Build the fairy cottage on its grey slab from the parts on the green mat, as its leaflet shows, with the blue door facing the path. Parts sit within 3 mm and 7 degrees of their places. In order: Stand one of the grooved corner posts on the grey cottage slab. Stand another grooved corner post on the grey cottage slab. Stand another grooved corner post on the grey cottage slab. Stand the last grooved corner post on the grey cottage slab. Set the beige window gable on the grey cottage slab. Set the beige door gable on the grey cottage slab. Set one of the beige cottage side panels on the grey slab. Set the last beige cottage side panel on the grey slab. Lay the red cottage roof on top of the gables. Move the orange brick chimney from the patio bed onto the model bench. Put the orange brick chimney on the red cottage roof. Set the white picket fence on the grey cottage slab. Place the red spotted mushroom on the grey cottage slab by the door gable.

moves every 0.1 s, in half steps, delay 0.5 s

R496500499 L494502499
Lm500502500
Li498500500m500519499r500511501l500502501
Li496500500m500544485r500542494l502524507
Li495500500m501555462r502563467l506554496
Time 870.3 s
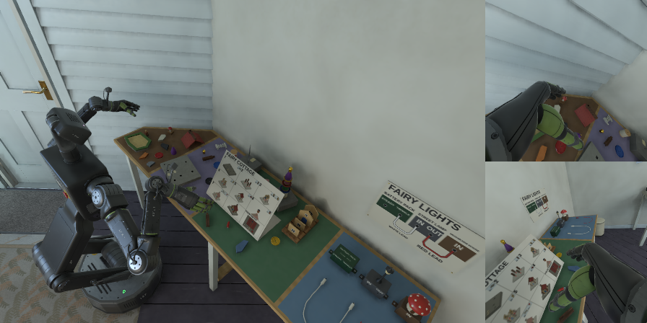C545 R469745444552564556573500432096t515488623i521606624m504606625r487607622l472604602e418758372 L355747598586551500512481403096t515512623i521394624m504394625r487393622l472396602e258771573

Lm502541456r503551448l507561468
Li498500500m502517469r502523457l505538455
Lm501504488l501511465
Lm500501494l500500486
Lm500500496r500500498l501500497
Lr500500498l501500498 B500498495
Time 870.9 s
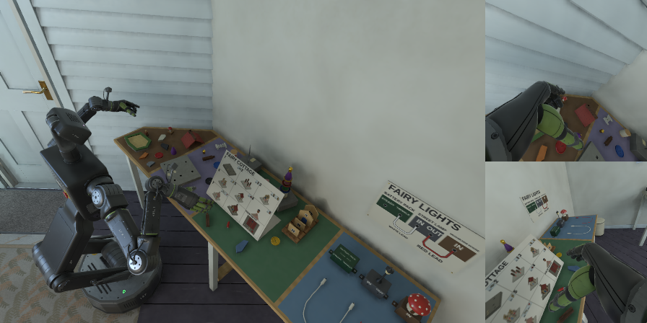C545 R469745444552564556573501432096t515488623i521606624m504606625r487607622l472604602e418758372 L355747598586552500512481403080t515512623i517394624m504439609r488438613l474424609e258771573

Lr500500498 B499494481
Lm500500499r500500498 B498488463
L498502498l500500499 B497484448
B497481439
Lr500499499l500499499 B497479436
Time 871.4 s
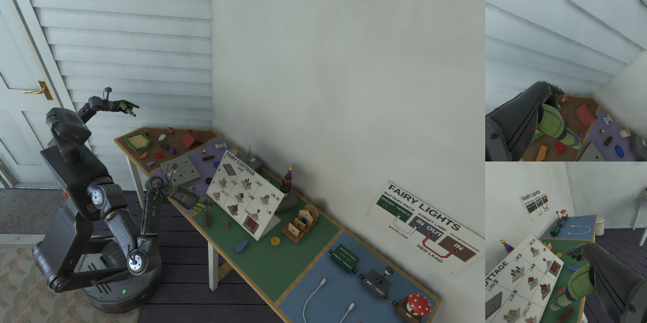C545 R469745444552564556573501432096t515488623i521606624m504606625r487607622l472604602e418758372 L355747598586552501512481403072t515512623i515395624m506457576r490461570l479462563e258771573

B497480440
Lr500499499 B498484450
B498489464
B499495483
hold
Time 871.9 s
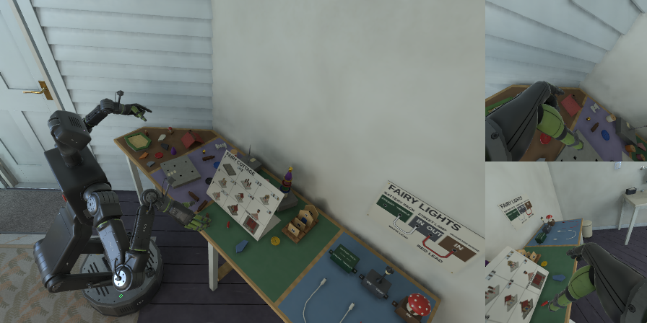C545 R469745418560564548562501422096t515488623i521606624m504606625r487607622l472604602e407759354 L378747586585552488498481402072t515512623i515394624m506456574r490461568l479462561e279771576

hold
hold
hold
hold
hold
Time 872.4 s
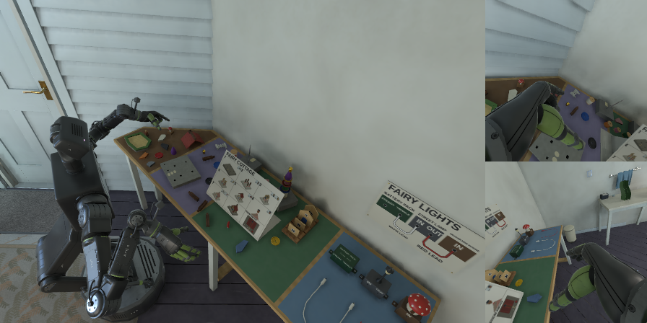C545 R464745388567564538549501413096t515488623i521606624m504606625r487607622l472604602e394758336 L402747570582552475482481403072t515512623i515394624m506456574r490460567l479461560e301771575

hold
R496500501 L504514503500498502500t500497501i500503501
L514526502501494504500t500494502i500505502r500500499l500500499
L532546503503488508500t500480504i500520504m500500498r500500497l500500498
L548564505504484513500t500492501i500508501m500500501r500500499l501500500
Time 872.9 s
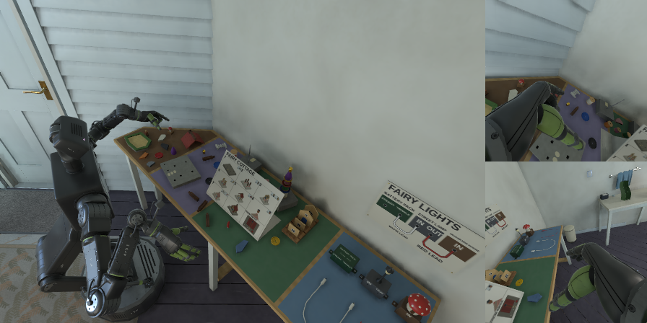C545 R464745389567564538549501413096t515488623i521606624m504606625r487607622l472604602e394758336 L401747570582552475482481403072t515512623i515394624m506456574r490460567l479461560e301771576

L562580505504480515500t500492499i500506499m500500501r500500501l500500501
L570590504506476517500t500497498m500500501l500500501
L574594505505474519500t500494499
L576596505507474521500t500490500i500506499
L576598503507474521500t500489500i500511500e603522458
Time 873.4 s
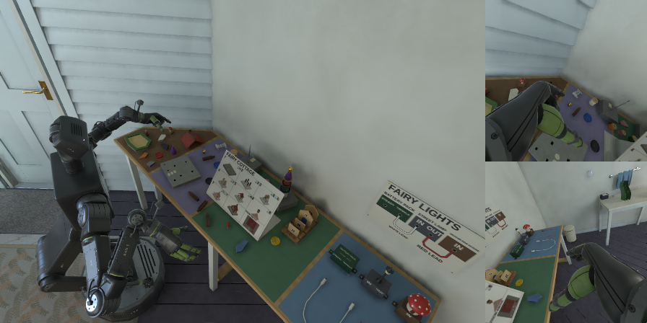C545 R464745389567564538549500413096t515488623i521606624m504606625r487607622l472604602e394758336 L405753571581555479487482403060t515505625i515403626m506456574r490460565l478461559e306772575

L574598503505474519500t500489500i500511500e600516454
L576598505505474519500t500491500i500511500e601512446
L574596505505474519500t500499500i500504500e602506438
L566586504506478517500t501485497i501518497m500500498r500500498l501500498e594498437
L554572502504482515500t500497500i500504500m501500500r500500499l501500500
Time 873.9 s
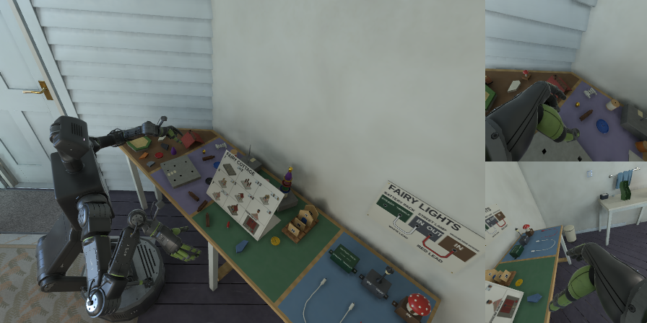C545 R465745389567564538549500413096t515488623i521606624m504606625r487607622l472604602e394758336 L425777573572569499511487401043t515492625i516411626m506456574r490460566l478461560e328781569

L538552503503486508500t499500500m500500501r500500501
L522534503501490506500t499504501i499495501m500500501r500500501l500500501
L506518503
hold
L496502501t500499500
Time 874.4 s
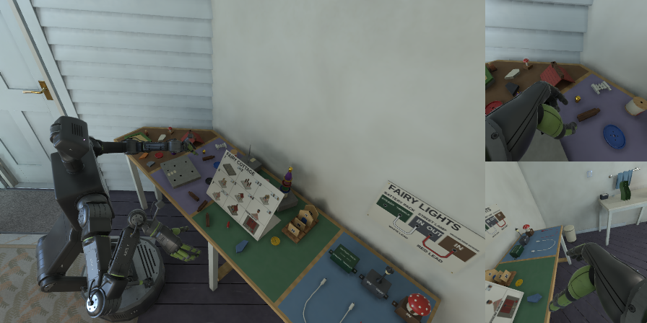C545 R465745389567564538549500413096t515488623i521606624m504606625r487607622l472604602e394758336 L445802574557580518534497406022t515479624i516428625m506456574r490460566l479461559e351783556

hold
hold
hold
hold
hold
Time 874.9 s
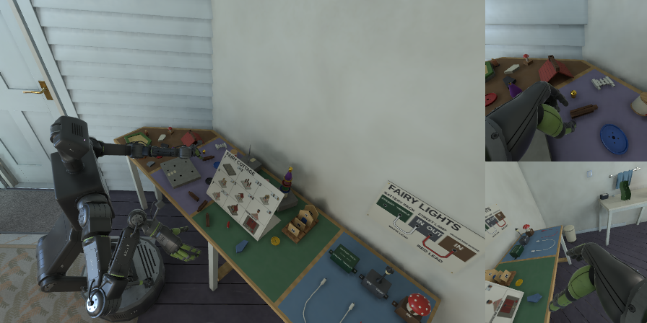C545 R464745389567564538549500413096t515488623i521606624m504606625r487607622l472604602e394758336 L451810575551583523541500409020t515478624i515429625m506456574r490460566l479461560e359783550

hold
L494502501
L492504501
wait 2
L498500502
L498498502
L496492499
